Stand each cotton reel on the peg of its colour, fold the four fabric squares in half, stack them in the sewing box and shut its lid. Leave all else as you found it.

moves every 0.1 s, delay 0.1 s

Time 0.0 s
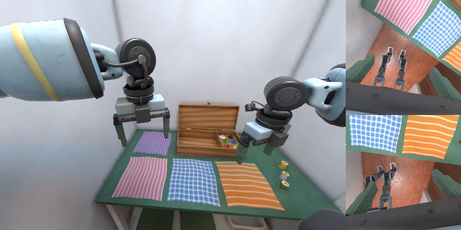C527 R566578317500600501595500530110e629518273 L480560316500600500595500530110e419514269 E483528

hold
E497510
E491535
E482566
E476591
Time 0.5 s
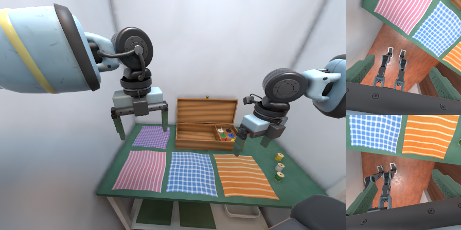C532 R564576318500600501595500532110e628516276 L478558316500600500595500532110e418512268 E482533

E474597
E478581
E486550
hold
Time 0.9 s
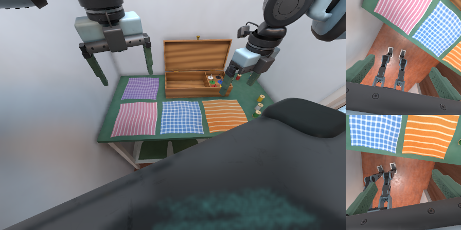C554 R554568327499600501591500541110e623507292 L469550316500600500591500541110e414503263 E476555

hold
hold
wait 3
B501499500
B506496500
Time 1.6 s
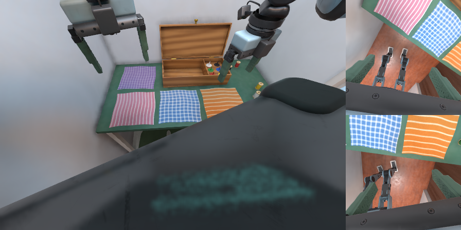C557 R553567329499600501590500543110e622506294 L468549316500600500591500542110e414502262 E475558

B516491500
B527484500
B537478501
B544474501
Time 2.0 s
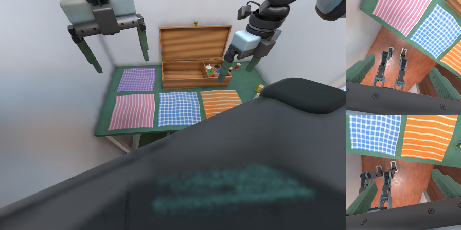C557 R553566329500600501590500543110e622506298 L468548316501600501591499542110e414502266 E475558

B549470501
B553468501
B554468501
B552469501
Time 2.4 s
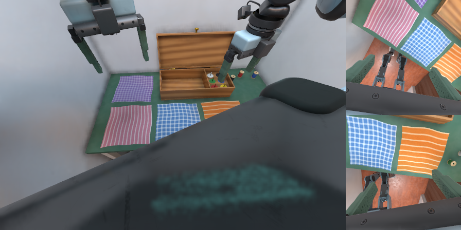C557 R552567329499600501590500543110e622506298 L468548316500600500591499542110e414502266 E475558

B549471501
B543474500
B536479500
B526484501
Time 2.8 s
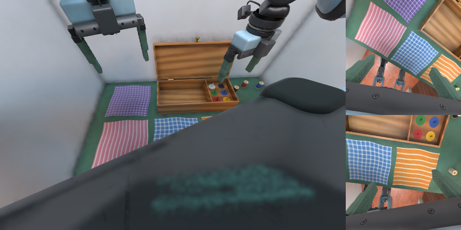C557 R553567329499600501590500543110e622506296 L468549316500600500591500542110e414502263 E475558

B516490501
B506496500
hold
hold
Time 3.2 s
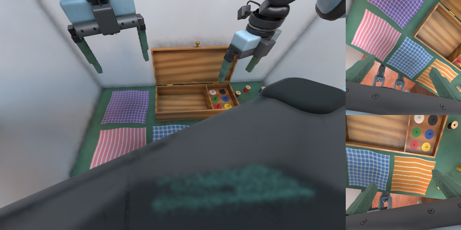C557 R553567329499600500590500543110e621506293 L468549316500600500591500542110e414502261 E475558

hold
hold
hold
hold
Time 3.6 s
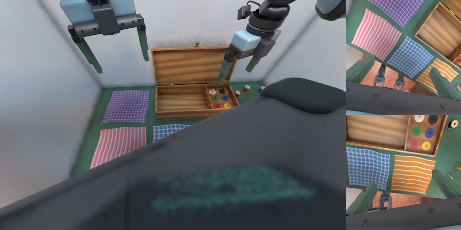C557 R553567329499600501590500543110e622506294 L468549316500600500591500542110e414502262 E475558

hold
E499498
E487482
E468453
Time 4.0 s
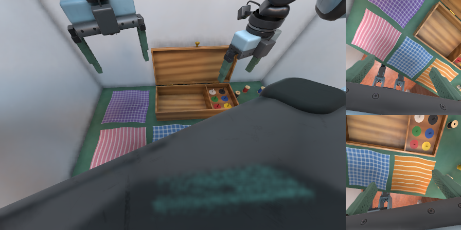C557 R552567329499600501590500543110e622506294 L467549316500600500591500543110e414502262 E475558

E449425
E441413
E447423
E466451
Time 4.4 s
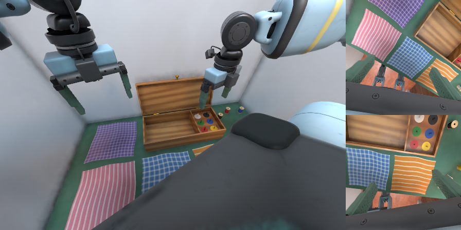C539 R531573334499600501579500561110e605513315 L450555304500600500580500561110e409509240 E463540

hold
hold
hold
hold
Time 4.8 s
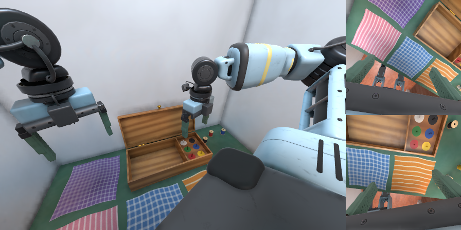C532 R521576336499600501574500567110e598516323 L444558299500600500574500567110e409512231 E458533

hold
hold
R508502509500500500460
R517505518501501501460
R524508526502502501460
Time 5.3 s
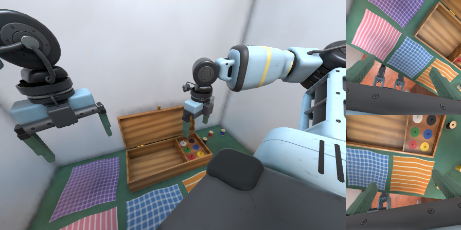C532 R525577340498600501574500567095e601521323 L444558299500600500574499567110e409512231 E458533

R527510530502501501462
R525511528501501501500
R521511524501501501500
R519510522502501500500e506559506
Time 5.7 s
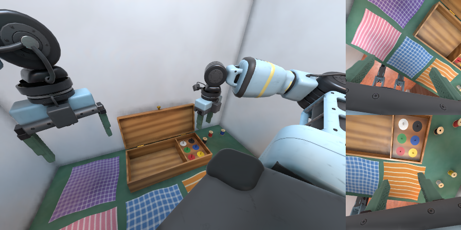C532 R535582352496600503575501566057e609539324 L444558299500600500574499567110e408512231 E458533

R519512522502501500500e497572508
R519515523502501501500e496560502
R522518525502502501500e500537495
R524520528502502500500e504520492
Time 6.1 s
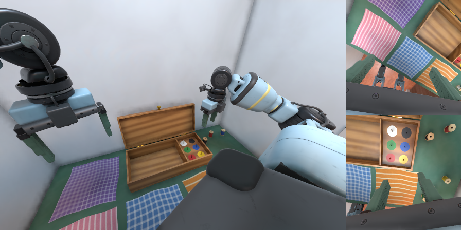C532 R543586360494600505576501565057e608561325 L444558299500600500574500567110e409512231 E458533

R524524530503502500500e508511490
R523528530503503501500e507511490
R520530529503503502500e504514492
R515532528503502502500e502513494
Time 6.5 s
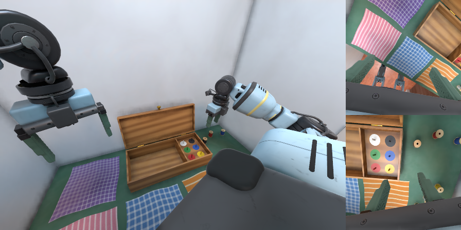C532 R552598374493599508579500562057e610569321 L444558299500600500574500567110e408512231 E458533

R512537526503502501500
R507537524503502502500
R504541521503501502500
R501542518503501501500e495514499
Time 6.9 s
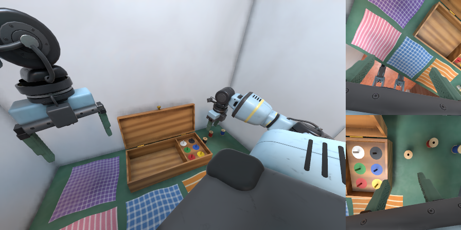C532 R557617386490599512580501560057e610574319 L444558299500600500574500567110e409512231 E458533

R500543515503501501500
R499544513503501502500
R499541510
R498529507
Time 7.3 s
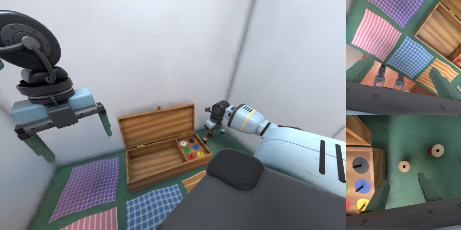C532 R557634391488598515581500559057e608581319 L444558299500600500574500567110e408512231 E458533

R499517504501500500500
R500508501
hold
hold
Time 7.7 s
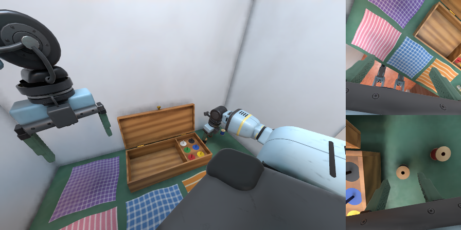C532 R556640393488598516581500559057e606585319 L444558299500600500574500567110e408512231 E458533

hold
R498503503
R496508505501500501500
R495513506
R496516506500501500500
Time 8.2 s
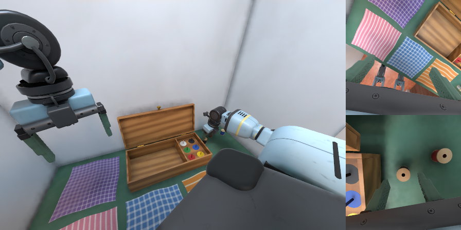C532 R555643394488598517581500559057e604587320 L444558299500600500574500567110e409512231 E458533

R498518505
R499518502
R500515501
R500509501
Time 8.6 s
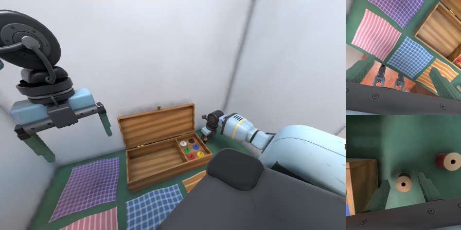C532 R554651396488598517582500558057e600591320 L444558299500600500574500567110e409512231 E458533

R500504500
hold
hold
hold
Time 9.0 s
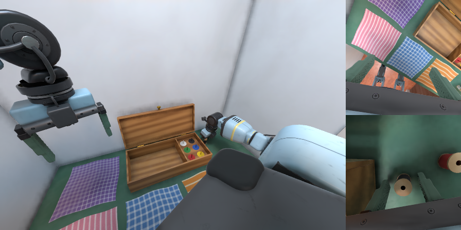C532 R554652396488598517582500558057e600591320 L444558299500600500574500567110e409512231 E458533

R500500500500500500495
hold
R500500500500500500495
hold
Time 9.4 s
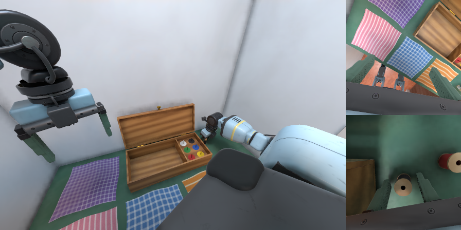C532 R554652396488598517582500558047e600591320 L444558299500600500574500567110e409512231 E458533

R500500500500500500495
hold
R500500500500500500495
hold
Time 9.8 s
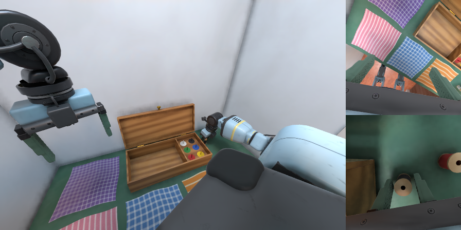C532 R554652396488598517582500558037e600591320 L444558299500600500574500567110e408512231 E458533

R500500500500500500495
hold
R500500500500500500495
hold
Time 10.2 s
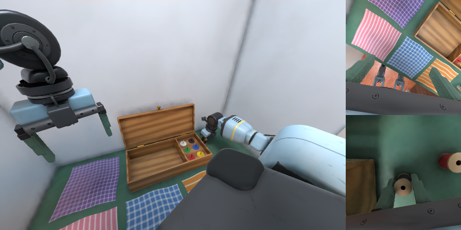C532 R554652396488598517582500558029e600591320 L444558299500600500574500567110e408512231 E458533

R500500500500500500495
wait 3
R500490500
R500479500
R500469500
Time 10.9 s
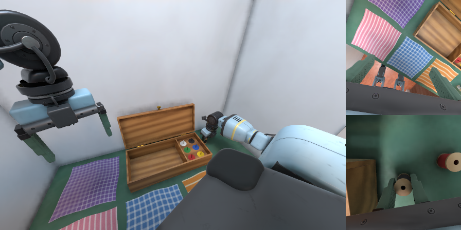C532 R554648396488598517582500558029e601589320 L444558299500600500574500567110e409512231 E458533

R499465499500501500500
R495463498500502500500
R491464496500504500500
R484469494500506500500
